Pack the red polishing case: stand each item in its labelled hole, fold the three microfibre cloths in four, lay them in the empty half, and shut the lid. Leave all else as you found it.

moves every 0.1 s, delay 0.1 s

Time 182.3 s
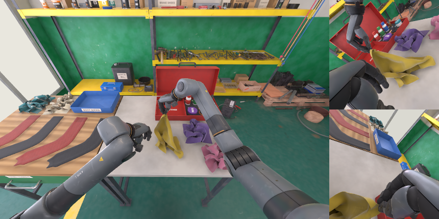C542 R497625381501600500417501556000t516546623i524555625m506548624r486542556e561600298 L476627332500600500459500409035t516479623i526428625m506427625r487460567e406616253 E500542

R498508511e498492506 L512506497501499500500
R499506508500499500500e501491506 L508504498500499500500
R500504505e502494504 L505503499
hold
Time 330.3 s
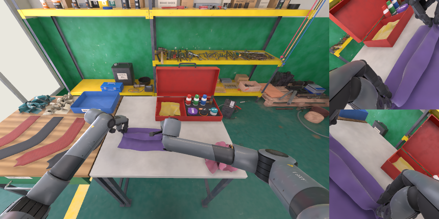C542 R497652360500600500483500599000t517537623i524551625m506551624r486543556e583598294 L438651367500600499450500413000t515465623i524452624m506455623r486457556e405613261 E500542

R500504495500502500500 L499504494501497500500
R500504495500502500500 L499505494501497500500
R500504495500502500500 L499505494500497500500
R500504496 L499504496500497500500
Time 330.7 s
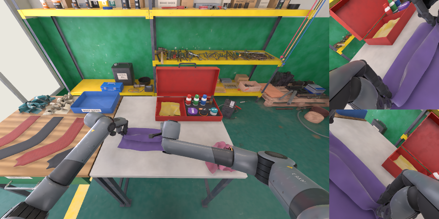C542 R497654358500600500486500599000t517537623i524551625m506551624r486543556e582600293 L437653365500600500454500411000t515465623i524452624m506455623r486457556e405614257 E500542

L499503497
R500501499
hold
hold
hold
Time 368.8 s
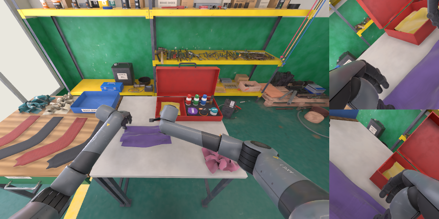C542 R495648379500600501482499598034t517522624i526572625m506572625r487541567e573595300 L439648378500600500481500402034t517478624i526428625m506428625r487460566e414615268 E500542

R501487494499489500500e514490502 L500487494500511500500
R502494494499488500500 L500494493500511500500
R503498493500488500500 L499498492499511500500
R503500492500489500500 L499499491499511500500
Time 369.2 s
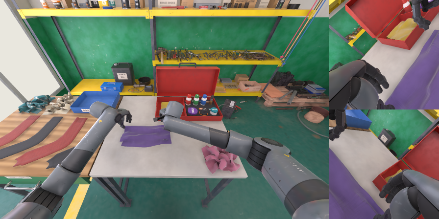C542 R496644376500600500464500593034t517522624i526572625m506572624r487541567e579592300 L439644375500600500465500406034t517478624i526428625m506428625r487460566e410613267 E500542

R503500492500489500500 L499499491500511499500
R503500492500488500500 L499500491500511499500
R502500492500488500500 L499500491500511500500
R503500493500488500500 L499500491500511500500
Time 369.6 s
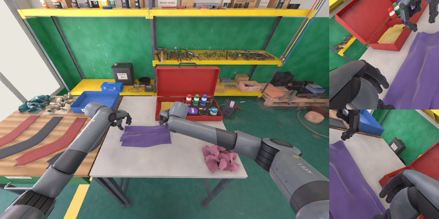C542 R498644373500600501448499586034t517522624i526572625m506572624r487541567e584590299 L439644371500600500449500414034t517478624i526428625m506428625r487460566e406612265 E500542

R503500492499488500500 L499500492500511500500
R503499492499489500500 L499500491499511500500
R502499492500489500500 L499500491499511500500
R502500492500488500500 L499500491500511500500
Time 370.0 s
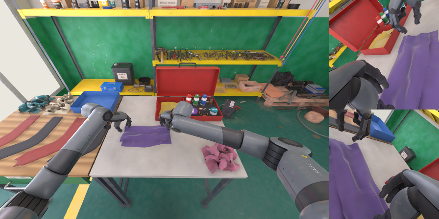C542 R499644369500600500434500575034t517522624i526572625m506572624r487541567e588588298 L438644367500600500435500424034t517478624i526428625m506428625r487460566e403610264 E500542

R503500493500488500500 L499500491500512500500
R503499492500489500500 L499500491500511500500
R503500492499489500500 L499500492500511500500
R503500492499488500500e506489501 L499500491499511500500
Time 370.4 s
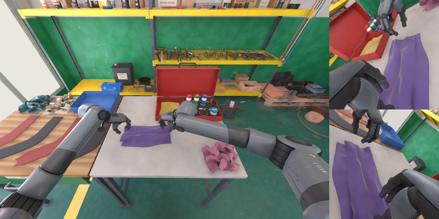C542 R500644366500600500422500562034t517522624i526572625m506572625r487541567e591585298 L438644363500600501423500436034t517478624i526428625m506428625r487460566e401608263 E500542

R502500492500488500500e506489501 L499499491499511500500
R502500492500488500500 L499500491500511500500
R502500492500488500500 L499500492500511499500
R503499493500489500500 L499500492499511499500
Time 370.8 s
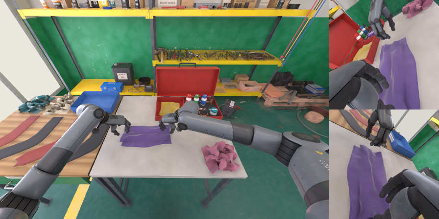C542 R501645362500600501411500546034t517522624i526572625m506572624r487541567e593581298 L438645359501600500413501450034t517478624i526428625m506428625r487460566e399607263 E500542

R503500492499489500500 L499500491500511500500
R503500492499488500500 L499500491500511500500
R503499492500488500500 L499500491499511500500
R503499492500489500500 L499499491500511500500
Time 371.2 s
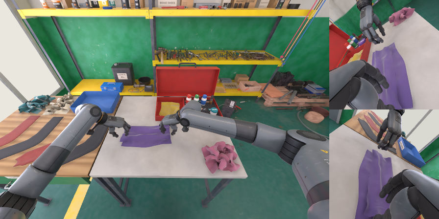C542 R503645359500600500404500529034t517522624i526572625m506572624r487541567e595579298 L437645355501600500406501466034t517478624i526428625m506428625r487460566e398605263 E500542

R503500492500489500500 L499500491500511500500
R502500493500488500500 L499500492499511500500
R502500493499489500500 L499500493499510500500
R502500494499491500500 L499500494500508500500
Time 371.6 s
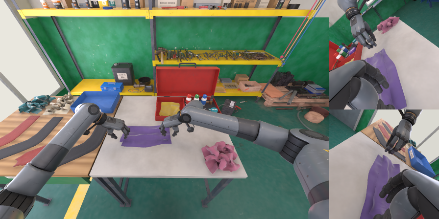C542 R504645355499600500401499511034t517522624i526572625m506572624r487541567e595578298 L437645351501600500401501484034t517478624i526428625m506428625r487460566e397604264 E500542

R501500496500494500500 L500500495500506500500
R501500497500497500500 L500499497500504500500
hold
L500500499
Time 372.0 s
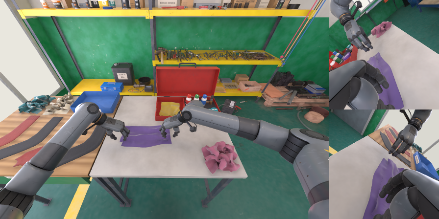C542 R504645354499600500400499507034t517522624i526572625m506572625r487541567e595578298 L437645350501600500401501488034t517478624i526428625m506428625r487460566e397604264 E500542

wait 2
L500500501
L500501502500500499500
L500503503500500497500
L500504504500500496500
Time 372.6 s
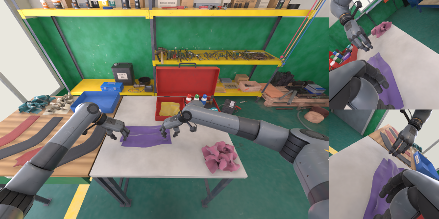C542 R504645354500600500400500507034t517522624i526572625m506572624r487541567e595578298 L437645350502600500401502488034t517478624i526428625m506428625r487460566e397604264 E500542

L500505505501500495500
L501506506501500494500
L501507506501500493500
L501506507501500493500
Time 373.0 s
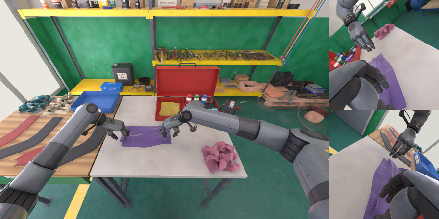C542 R504645354500600500400500507034t517522624i526572625m506572624r487541567e595578298 L437647353510599501401510489034t517478624i526428625m506428625r487460566e399605266 E500542

L500506507500500494500
L500506506500500494500
L500507506501500494500
L500508506501500495500
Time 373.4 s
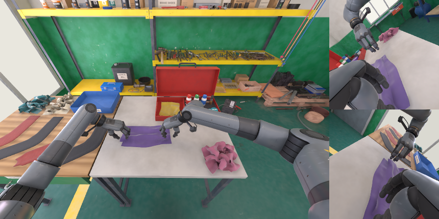C542 R504645354500600500400500507034t517522624i526572625m506572624r487541567e595578298 L438651356521598502403521489034t517478624i526428625m506428625r487460566e402606268 E500542

L500511504501500496500
L500512502
L500509501500500499500
L500505501
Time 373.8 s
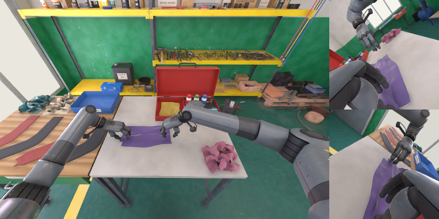C542 R504645354500600500400500507034t517522624i526572625m506572624r487541567e595578298 L438655357525597503404525489034t517478624i526428625m506428625r487460566e404607269 E500542

L500502500
hold
hold
L500501500
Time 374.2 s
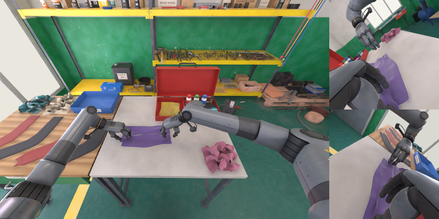C542 R504645354500600500400500507034t517522624i526572625m506572624r487541567e595578298 L438656358525597503404525489034t517478624i526428625m506428625r487460566e404607270 E500542

L500502500
L501503500
L501504500
L501504500
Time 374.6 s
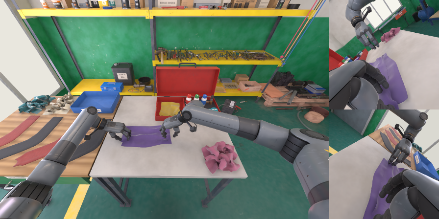C542 R504645354500600500400500507034t517522624i526572625m506572624r487541567e595578298 L438657357525597503404525489034t517478624i526428625m506428625r487460566e404607270 E500542

L500503500
hold
hold
L500501499
L500501498t499501500
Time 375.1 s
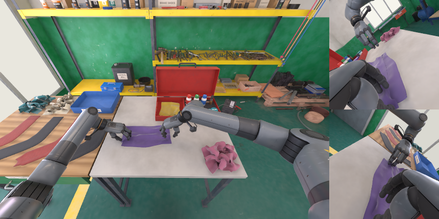C542 R504645354500600500400500507034t517522624i526572625m506572624r487541567e595578298 L438658358525597503404525489033t517478623i526428625m506428625r487460566e405607270 E500542

L500501496
L500501494
L500501492
L500501491t501502501
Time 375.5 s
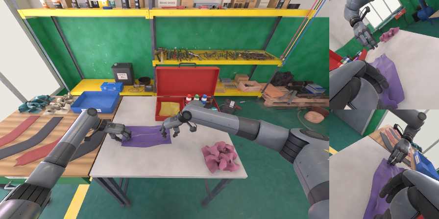C542 R504645354499600500400499507034t517522624i526572625m506572624r487541567e595578298 L438658355525597503404525489033t516478623i526428625m506428625r487460566e404608267 E500542

L501501492
L501501492
L500502492t502502500
L500502493
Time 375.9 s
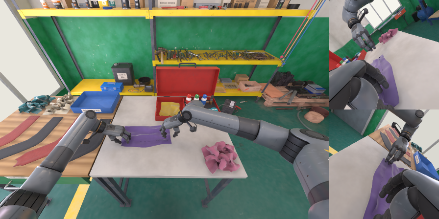C542 R504645354499600500400499507034t517522624i526572625m506572624r487541567e595578298 L439658352525597503404525489034t516478624i526428625m506428625r487460566e402609264 E500542

L500502495
L500501497t502502500
L500501498
hold
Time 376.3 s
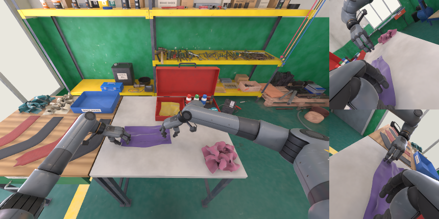C542 R504645354499600500400499507034t517522624i526572625m506572624r487541567e595578298 L439658351525597503404525489034t517479623i526428625m506428625r487460566e402609263 E500542

hold
R497500501500499500500t500497500i500503500m500503500 L499498499
R494500502t500491500i501508500m500509500 L499494499500499501500
R489500504500499500500t500486500i501513500m500514500 L497487500500498503500t500500501
R485501507500499499500t500484500i501515500m500516500 L495482500499497504500t499499500
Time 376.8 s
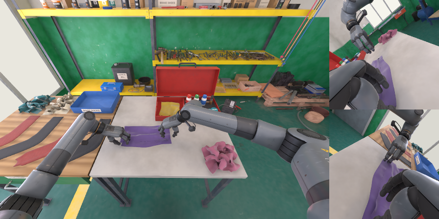C542 R502645355500600500400500505050t517514624i527580625m506580625r487541567e593579300 L438655350523597503404523487036t518480624i526428625m506428625r487460566e401609262 E500542

R481501508500498500500i501511500 L491478498499496505500
R479501509500498500500 L487477496499495505500
R478501509500498500500 L484479494499494505500
R477500509500497500500 L481482493499493504500
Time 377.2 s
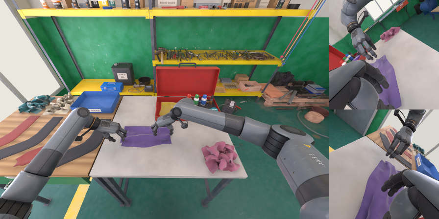C542 R491645359500600499400500501072t517503624i528591625m506591625r487541567e583580304 L431644348514599503403515478034t517479624i526428625m506428625r487460566e396606258 E500542

R477500509500497500500e475498511 L479484493499493503500
R478501510501498500500 L478484493499493503500
R479502510501498500500 L479484493498493503500
R478502509500498500500 L479484492498493503500
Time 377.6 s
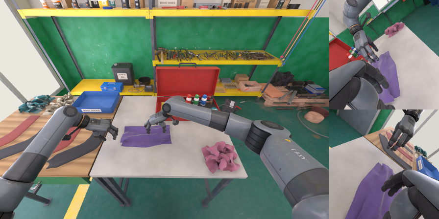C542 R483646363500600500400500498072t517502624i528591625m506591625r487541567e572580308 L423638345510599502406510469034t517479624i526428625m506428625r487460566e391603252 E500542

R478504508500498500500 L479484492499493503500
R479507509501498500500 L479484492499494504500
R480510508501497500500 L479484493499494504500
R481512507 L479484493499493503500
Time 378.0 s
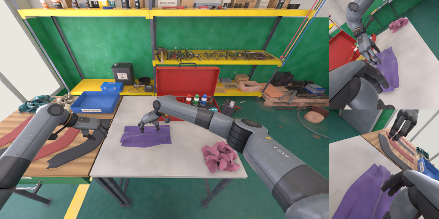C542 R472650367500600500400500494072t517502624i528591625m506591625r487541567e558581310 L412630341504600502410504458034t517479624i526428625m506428625r487460566e387599247 E500542

R486514504500499500500 L481486493498494503500
R492515502500499500500 L484488494499495503500
R497512501 L489491496499496502500
R499507501 L494495498
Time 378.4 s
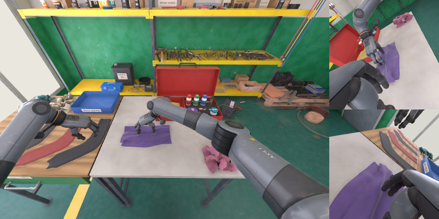C542 R469655368500600499400500492072t517502624i528591625m506591625r487541567e548583309 L406626339501600500413501451034t517479624i526428625m506428625r487460566e385596244 E500542

R501503501 L497498499
R500501500 L499499500
hold
hold
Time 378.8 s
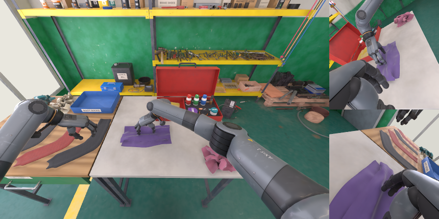C542 R469656368500600500400500493072t517502624i528591625m506591625r487541567e548583308 L405625339501600500413500451034t517479624i526428625m506428625r487460566e384596244 E500542

R500501500
R500502500
R500504500
R499505500
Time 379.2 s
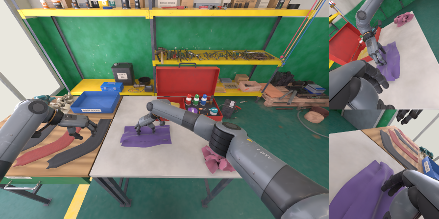C542 R469657368500600500400500493072t517502624i528591625m506591625r487541567e547583308 L405625339501600500413500451034t517479624i526428625m506428625r487460566e384596244 E500542

R499506499
R499506500
R499504500500500501500
R500502500
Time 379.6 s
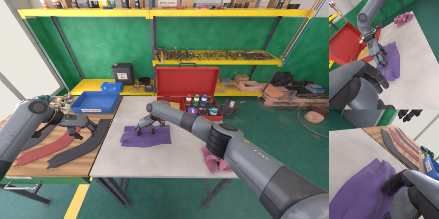C542 R468659368500600500400500493072t517502624i528591625m506591625r487541567e545584307 L405625339501600500413500451034t517479624i526428625m506428625r487460566e384596244 E500542

hold
hold
R500502500 L500500500500499500500
hold
hold
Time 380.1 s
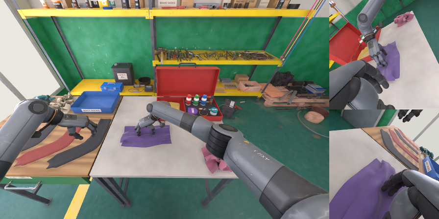C542 R468659368499600500400499493072t517502624i528591625m506591624r487541567e545584308 L405625339501600500413500450034t517479624i526428625m506428625r487460566e384596244 E500542

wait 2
Rt500505500i500496500m500495500
hold
Rt500505500i500496500m500495500
Rt500505500i500495500m500495500
Rt500505500m500495500
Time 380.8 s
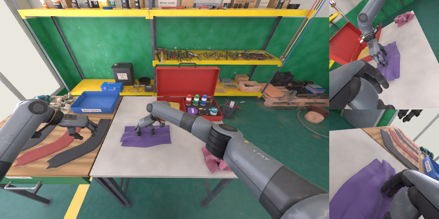C542 R468659368499600500400499493065t517505623i527587625m506587624r487541567e545584308 L405625339501600500413500450034t517479624i526428625m506428625r487460566e384596244 E500542

Rt500506500i500495500m500495500
Ri500495500m500495500
Rt500506500i500495500m500495500
Ri500495500m500495500
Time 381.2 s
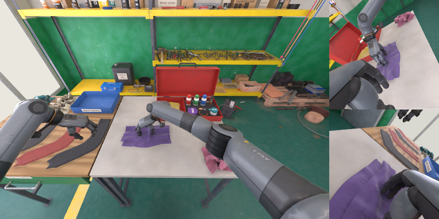C542 R468659368499600500400499493055t516509623i527581625m506581624r487541567e545584308 L405625339501600500413500450034t517479624i526428625m506428625r487460566e384596244 E500542

Rt500505500i500495500m500495500
Rt501505500i500495500m500495500
Rt501505500i500495500m500495500
Rt500505500i500495500m500495500
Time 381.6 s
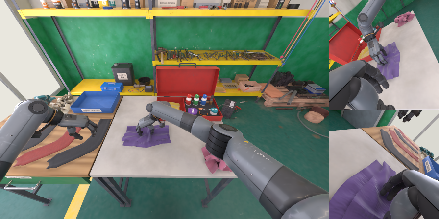C542 R468659368499600500400499493048t516512623i526577625m506576624r487541567e545584308 L405625339501600500413500450034t517479624i526428625m506428625r487460566e384596244 E500542

Rt500505500i499494500m500495500
Rt500505500i499494500m500495500
Rt500505500i499494500m500495500
Rt500505500i499494499m500495500
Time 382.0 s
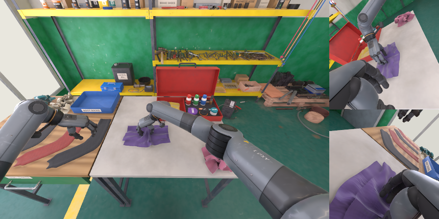C542 R468659368499600500400499493039t516516623i526572625m506569624r487541567e545584308 L405625339501600500413500450034t517479624i526428625m506428625r487460566e384596244 E500542

R501503500t500505500i499493499m500495500
Rt501505500i499494500m500495500
Rt500506500i500496500m500495500
Rt500506500i500495500m500495500
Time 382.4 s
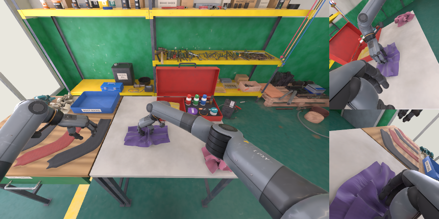C542 R468659368500600500400500493030t516518624i525566625m506563624r487541567e545584308 L405625339501600500413500450034t517479624i526428625m506428625r487460566e384596244 E500542

Rt500507500i499494500m500495500
Rt501507500i499494500m500495500
Rt501508500i499494500m500495500
Rt501508499i499493499m500495500
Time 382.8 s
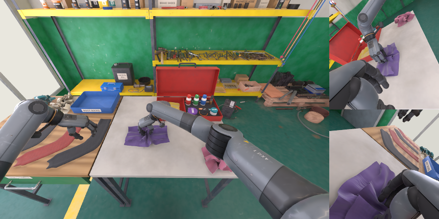C542 R468659368500600500400500493020t516522624i525561625m506557625r487541567e545584308 L405625339501600500413500450034t517479624i526428625m506428625r487460566e384596244 E500542

Rt500509499i499492499m500495500
Rt500508499i499492499m500495500
Rt500502500i499493500m500495500
Ri499493499m500495500
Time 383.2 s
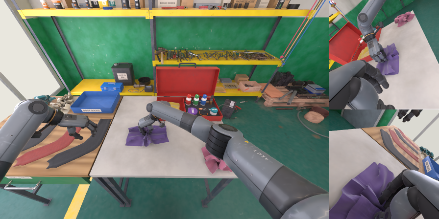C542 R468659368499600500400499493008t516527624i524553625m506551625r487541567e545584308 L405625339501600500413500450034t517479624i526428625m506428625r487460566e384596244 E500542

Rt501509498i500496498m500497498
Rt503523493i499490495m500491494r500500498
Rt505536486i499484492m500486491r500500497
Rt505539483i499484492m500484490
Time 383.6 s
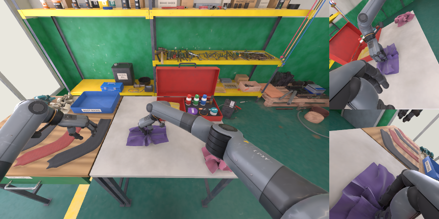C542 R468659368500600500400500493002t516529623i523547624m506548624r487541565e545584308 L405625339501600500413500450034t517479624i526428625m506428625r487460566e384596244 E500542

Rr500500497
Rm500483490r500500497
Ri499482491m500482489
Rr500500497
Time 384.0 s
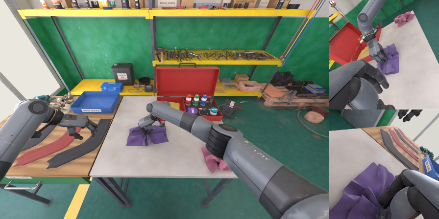C542 R468659368500600500400499493001t516531623i524549624m506549625r487541561e545584308 L405625339501600500413500450034t517479624i526428625m506428625r487460566e384596244 E500542

Rt506538483
Rr500501497
hold
Rr500501498
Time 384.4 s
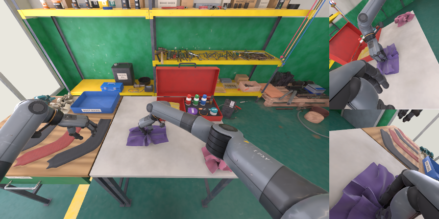C542 R468659368499600500400499493001t516531623i524549624m506549625r487541558e545584308 L405625339501600500413500450034t517479624i526428625m506428625r487460566e384596244 E500542

Rr500501498
Rr500501499
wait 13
R500501500
R500499500
R499494499
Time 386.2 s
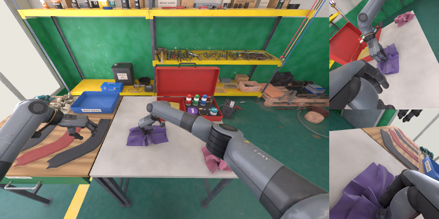C542 R468659368500600500400499493001t516531623i524549624m506549625r486543557e545584308 L405625339501600500413500450034t517479624i526428625m506428625r487460566e384596244 E500542

R499488499500501500500
R500484499i498481491e512492505
R501482499
R501482499500501500500
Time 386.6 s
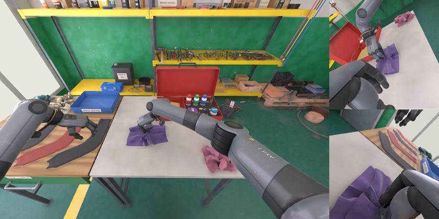C542 R468652368500600500400500494001t516531624i524548624m506549625r486543557e550581309 L405625339501600500413500450034t517479624i526428625m506428625r487460566e384596244 E500542

R500482500t506539483
R500482500500501500500
R500482499500501500500i498481490
R500482498500501500500t506539482m500481488
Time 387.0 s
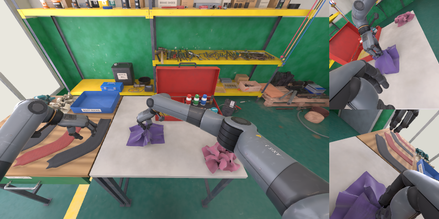C542 R468644367500600500400500495001t516531624i524549624m506550625r486543557e554579311 L405625339501600500413500450034t517479624i526428625m506428625r487460566e384596244 E500542

R501482499500502500500
R501482499500502500500
R501482498500503500500
R500483497499504500500
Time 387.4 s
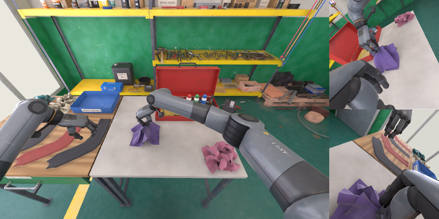C542 R468637367500600500400500499001t516532624i524549624m506550625r486543557e559576311 L405625339501600500413500450034t517479624i526428625m506428625r487460566e384596244 E500542

R501484497499505500500
R502486497500506500500e512491501
R503488497500506500500
R502489497500506500500
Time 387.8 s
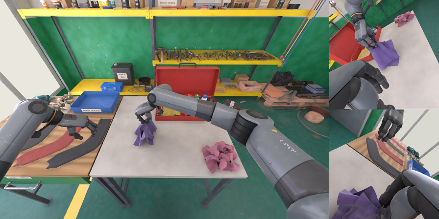C542 R469631366500600500400500508001t515532624i524549624m506550626r486543557e564573312 L405625339501600500413500450034t517479624i526428625m506428625r487460566e384596244 E500542

R501490497500506500500
R502490497500506500500
R502490496500506500500
R502490497500506500500
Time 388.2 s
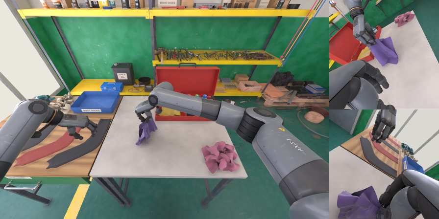C542 R470626364500600500401500517001t515532624i524549624m506550626r486543557e568571312 L405625339501600500413500450034t517479624i526428625m506428625r487460566e384596244 E500542

R502490497500506500500
R502490497500506500500
R502490497500506500500
R502491497500505500500
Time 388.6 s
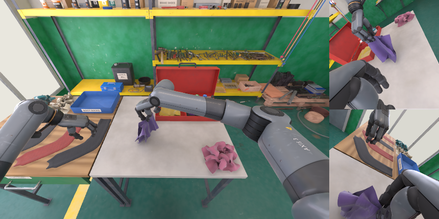C542 R471622363500600500403500526001t515532624i524549624m506550626r486543557e571569312 L405625339501600500413500450034t517479624i526428625m506428625r487460566e384596244 E500542

R502493497500505500500
R501495498
R501497499500502500500
hold
